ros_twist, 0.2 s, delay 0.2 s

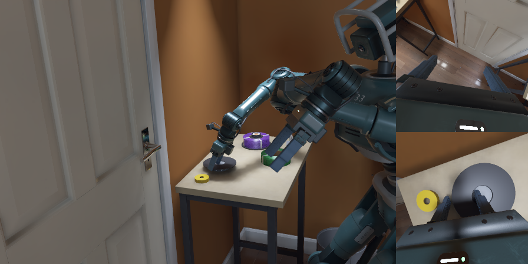R 554 -325 33, 37 -18 -91, -44 -90 0, 57. L 417 440 371, 66 8 -74, -4 -99 -14, 110. Base. Camera 530 1272 719, 5 -95 -32, -100 -3 -6

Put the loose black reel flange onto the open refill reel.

right_twist: {linear: {x: 0.001, y: 0.000, z: 0.002}, angular: {x: -0.01, y: 0.00, z: 0.00}}
right_gripper: {position: 0.010}
left_twist: {linear: {x: 0.000, y: 0.000, z: 0.000}, angular: {x: 0.00, y: 0.00, z: 0.00}}
left_gripper: {position: 0.110}
cmd_vel: {linear: {x: 0.000, y: 0.000}, angular: {z: 0.00}}
